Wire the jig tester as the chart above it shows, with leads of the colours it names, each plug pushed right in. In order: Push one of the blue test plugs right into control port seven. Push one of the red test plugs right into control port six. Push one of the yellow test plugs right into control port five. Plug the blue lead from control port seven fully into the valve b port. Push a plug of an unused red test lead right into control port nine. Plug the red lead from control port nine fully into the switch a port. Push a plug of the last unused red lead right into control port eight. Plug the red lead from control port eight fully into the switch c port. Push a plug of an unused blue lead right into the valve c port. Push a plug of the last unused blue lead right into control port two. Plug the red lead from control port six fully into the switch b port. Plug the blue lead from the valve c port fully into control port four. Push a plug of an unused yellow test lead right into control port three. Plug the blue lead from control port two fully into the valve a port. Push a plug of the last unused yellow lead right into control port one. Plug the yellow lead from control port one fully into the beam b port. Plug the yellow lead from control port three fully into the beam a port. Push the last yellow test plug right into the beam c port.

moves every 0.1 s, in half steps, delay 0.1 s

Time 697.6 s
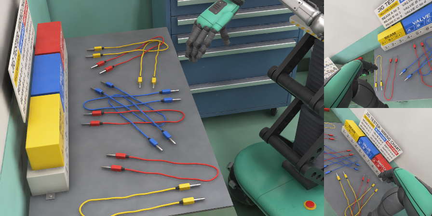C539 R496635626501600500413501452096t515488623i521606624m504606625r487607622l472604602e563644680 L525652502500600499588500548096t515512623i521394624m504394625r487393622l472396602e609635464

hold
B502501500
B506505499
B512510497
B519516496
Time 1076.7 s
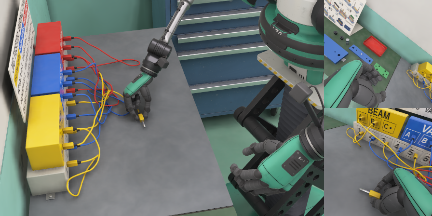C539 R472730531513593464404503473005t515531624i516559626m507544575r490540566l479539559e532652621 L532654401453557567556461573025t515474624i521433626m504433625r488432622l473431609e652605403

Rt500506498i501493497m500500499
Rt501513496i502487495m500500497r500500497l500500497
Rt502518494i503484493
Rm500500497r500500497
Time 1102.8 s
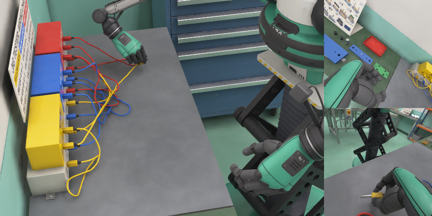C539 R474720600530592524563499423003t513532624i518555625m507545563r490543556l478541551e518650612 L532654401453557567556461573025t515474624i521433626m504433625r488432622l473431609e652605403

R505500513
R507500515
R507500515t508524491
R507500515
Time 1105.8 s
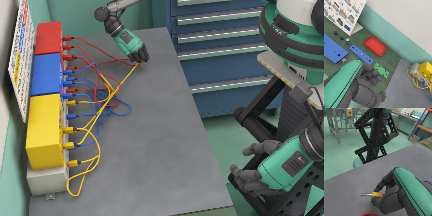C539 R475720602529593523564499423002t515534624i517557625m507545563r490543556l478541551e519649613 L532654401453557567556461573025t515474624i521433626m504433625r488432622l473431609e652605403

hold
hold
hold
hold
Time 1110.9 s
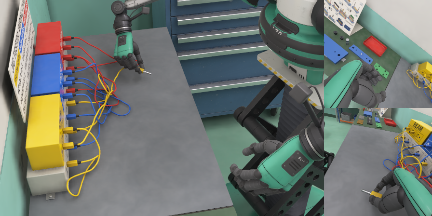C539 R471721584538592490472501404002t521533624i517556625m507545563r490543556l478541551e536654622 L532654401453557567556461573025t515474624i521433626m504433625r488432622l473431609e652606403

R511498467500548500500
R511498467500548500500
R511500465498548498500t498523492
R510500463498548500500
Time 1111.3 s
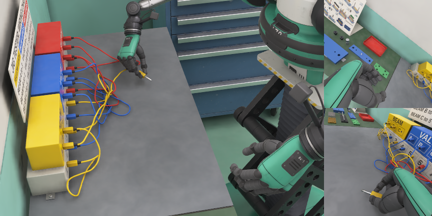C539 R473721576533592478442501418002t520533624i517556625m507545563r490543556l478541551e548655626 L532654402453557567556461573025t515474624i521433626m504433625r488432622l473431609e652606403

R509498459498546500500
R509498455498546500500e541492507
R506498454498546500500e528486508
R505500450498546500500e522488507
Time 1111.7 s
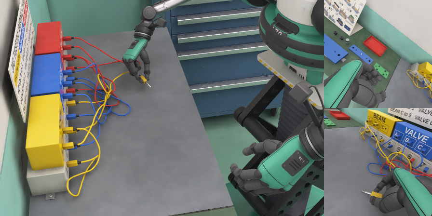C539 R475721566523591466417501445003t518533625i517556625m507545563r490543556l478541551e559654628 L533654402453557567556461573025t515474624i521433626m504433625r488432622l473431609e652605403

R504500446496546501500e517498502
R506500443496546499500
R504502442496546499500t499524491
R501504440496546501500
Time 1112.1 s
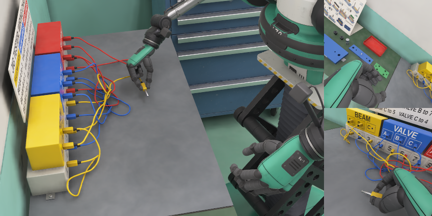C539 R476722557514591460405501470003t518533625i517555625m507545563r490543556l478541551e562655628 L532654402453557567556461573025t515474624i521433626m504433625r488432622l473431609e652605403

R496504437496548501500
R494506436498548500500
R491510432498548500500
R490514428498546502500
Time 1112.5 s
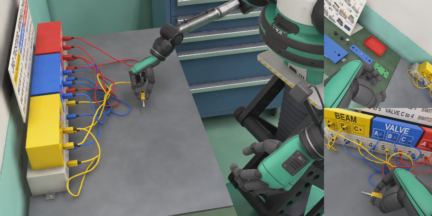C539 R475723544500590456400501503003t517533624i517556625m507545563r490543556l478541551e570674614 L533654402453557567556461573025t515474624i521433626m504433625r488432622l473431609e652605403

R486516425497546503500e518578377
R484518426498542500500e507562382
R485516434498534500500e492542410
R489512449500526500500e484522444
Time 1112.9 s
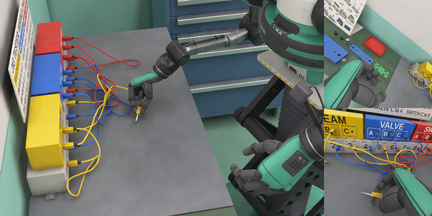C539 R471726529485589456406501533003t516533624i517556625m507545563r490543556l478541551e574690590 L533654401453557567556461573025t515474624i521433626m504433625r488432622l473431609e652606403

R494508475e487510476
Re494502493
hold
hold
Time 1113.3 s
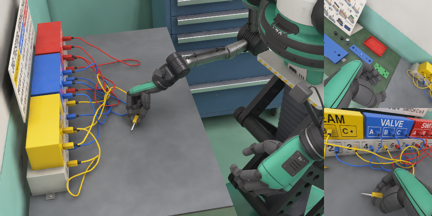C539 R470728522480589458410501544003t515533624i517556625m507545563r490543556l478541551e572693582 L532654401453557567556461573025t515474624i521433626m504433625r488432622l473431609e652606403

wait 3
Rt503524490
R500502500498500500500
R500504498494498501500
R498508498492494502500
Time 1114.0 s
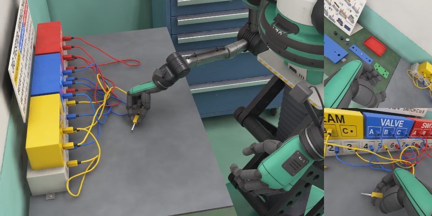C539 R470728522480589458410501544003t515533624i517556625m507545563r490543556l478541551e572693583 L533654401453557567556461573025t515474624i521433626m504433625r488432622l473431609e652605403

R498508498490494502500
R498508500490494502500
R500508500490494500500
R500510498
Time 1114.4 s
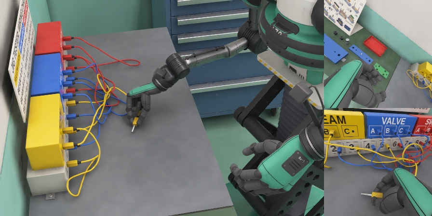C539 R469729522481586452409502541003t515533624i517556625m507545563r490543556l478541551e572692585 L532654402453557567556461573025t515474624i521433626m504433625r488432622l473431609e652605403

R500510498496498501500
R500506498t504524491i504476488
R500498500500500500500
R500498500
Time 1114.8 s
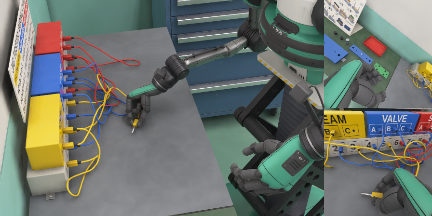C539 R469731521481584449408503539003t515533624i517556625m507545563r490543556l478541551e573692586 L533654402453557567556461573025t515474624i521433626m504433625r488432622l473431609e652605403

hold
hold
hold
hold
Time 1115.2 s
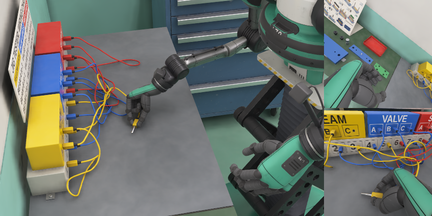C539 R469731521482584449408503539003t515533624i517555625m507545563r490543556l478541551e572692586 L532654401453557567556461573025t515474624i521433626m504433625r488432622l473431609e652605403

hold
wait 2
Rt502516495i502484494
R500498500500500498500t501504499i501496499
Rt500499500i500501500
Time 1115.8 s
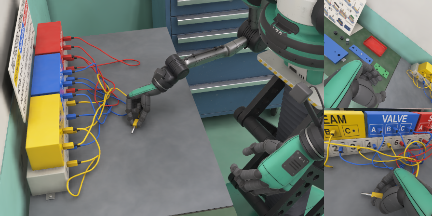C539 R469731521482584449408503539003t515532624i516556625m507545563r490543556l478541551e572692586 L533654401453557567556461573025t515474624i521433626m504433625r488432622l473431609e652605403

Rt500499500i500501500
Rt500498500i500502500
Rt500498500
R503498505t500495499i499507499m500500502r500499502l500499502
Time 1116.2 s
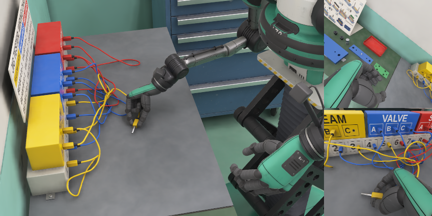C539 R469730521482584449408504539007t515530624i516558626m507545563r490543556l478541551e572692586 L532654401453557567556461573025t515474624i521433626m504433625r488432622l473431609e652605403

R505498511t500496500m500498506r500498506l501497503
R505498511t500499500i499506500m500499504r500499504l500498505
Rt500502500m499499507r500497504l500499503
Rt500502500r500499505l500500502
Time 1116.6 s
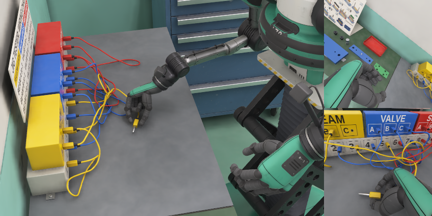C539 R470730523482584449408504539013t515526624i515565625m507544568r490541560l478539555e573691587 L533654401453557567556461573025t515474624i521433626m504433625r488432622l473431609e652605403

Rm500500505l501500502
Rm500500502
R498500500500494500500m500500502r500500502
R498500500500482500500r500500501l500500502
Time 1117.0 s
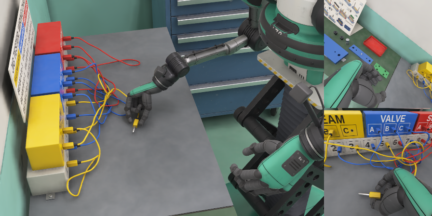C539 R470730523483584449407504537012t515528624i515566626m506543573r490540565l479539557e573691588 L533654401453557567556461573025t515474624i521433626m504433625r488432622l473431609e652605403

R498500500500480500500t500505500i500495500r500500501l500500502
R498500500m500500501l500500502
R500500500498496500500i500494500
Rt500504500i501494500
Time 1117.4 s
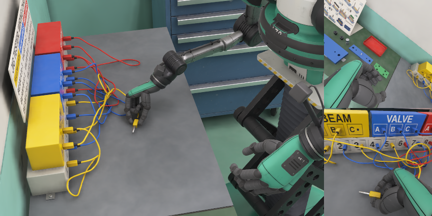C539 R470730523488584447404504529006t515532624i515562626m506543574r490540566l479539559e570690592 L532654402453557567556461573025t515474624i521433626m504433625r488432622l473431609e652605403

Rt500504500i501494500
Rt499500500i500498499
Rt500507498i501492497m500500499r500500499l500500499
Rt501514495i502485494m500500497r500500497l501500497
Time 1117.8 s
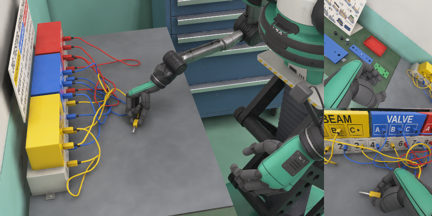C539 R470730523488584447404504529004t515532625i516558626m506543574r490540566l479539559e570689593 L533654402453557567556461573025t515474624i521433626m504433625r488432622l473431609e652605403

Rt502519493i503482493
Rm500500497r500500497
Rt502518494i503482493m500500497r500500497l501500497
Rm500500497
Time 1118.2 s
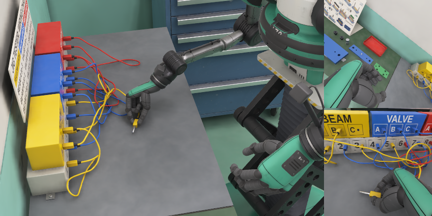C539 R470730523488584447404504529001t515534624i516558625m506544571r490540563l479539557e570689593 L533654401453557567556461573025t515474624i521433626m504433625r488432622l473431609e652605403

Rm500500497r500500497
Rm500500497r500500497l500500498
hold
R498496498500502500500m500500497r500501497l500501498
R493478495500514500500
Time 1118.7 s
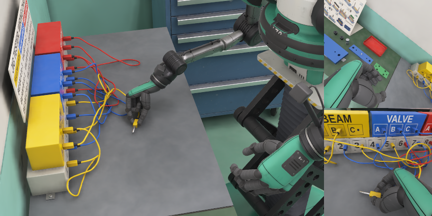C539 R470730523488584447404504529002t515534624i516557625m506544567r491540559l479539553e570689593 L533654401453557567556461573025t515474624i521433626m504433625r488432622l473431609e652605403

R486460493500526498500m500500497
R482450492499532496500
R479450490498534492500m500501498r499501499l500501499e485522440
R477454489498536492500e468518450
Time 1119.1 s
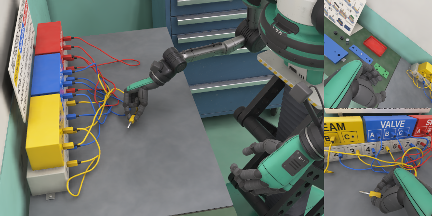C539 R467724522481584449409506542002t515534624i516557625m507544564r491540557l479540552e571693585 L533654402453557567556461573025t515474624i521433626m504433625r488432622l473431609e652605403

R475456489496536493500e454512461
R475460489496536493500e448508467
R475462487496536491500r500502499l500501500e442506468
R474466485494536493500e437502467
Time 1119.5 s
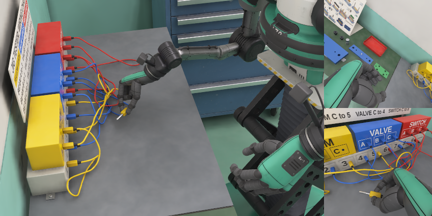C539 R462714520472584453426512566002t515534624i516558625m507545563r490541556l479541551e560696574 L532654402453557567556461573025t515474624i521433626m504433625r488432622l473431609e652605403

R472468486494536493500e435498467
R468472487494536493500e435494465
R466474483494536493500e432490462
R463480482493536495500e434488461
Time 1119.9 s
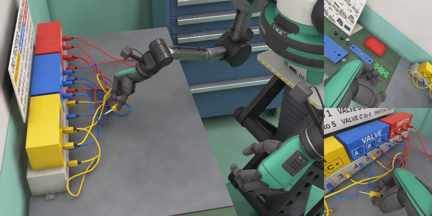C539 R457708518466584457443517580002t515534624i516558625m507545563r490543556l478542551e550695569 L533654401453557567556461573025t515474624i521433626m504433625r488432622l473431609e652605403

R461484480493536495500e436484461
R458490477493534495500e436480461
R456492477493534495500e440476458
R456498477491534496500t503518494e448476448
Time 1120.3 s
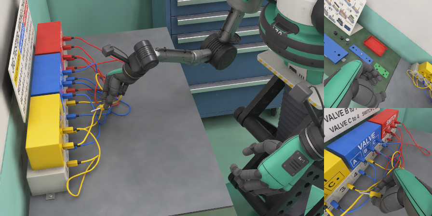C539 R448705514458583463466523591002t515534624i516558625m507545563r490543556l478542551e537692561 L532654401453557567556461573025t515474624i521433626m504433625r488432622l473431609e652605403

R454498475491536496500e456474440
R454500475493534497500
R458498477498530498500
R474500485500520500500
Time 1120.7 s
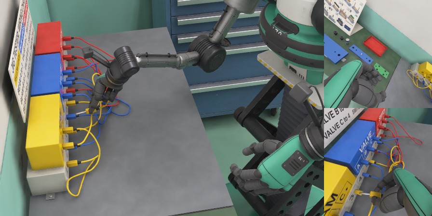C539 R438704510452582470490528595002t515535624i516558626m507545563r490543556l478542551e527687550 L532654402453557567556461573025t515474624i521433626m504433625r488432622l473431609e652605403

R490498494
hold
hold
R500500500t505518494
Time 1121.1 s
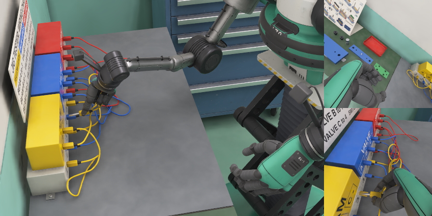C539 R435704508449582475498528596002t514535624i516558626m507545563r490543556l478542551e524684545 L532654401453557567556461573025t515474624i521433626m504433625r488432622l473431609e652606403

hold
hold
hold
hold
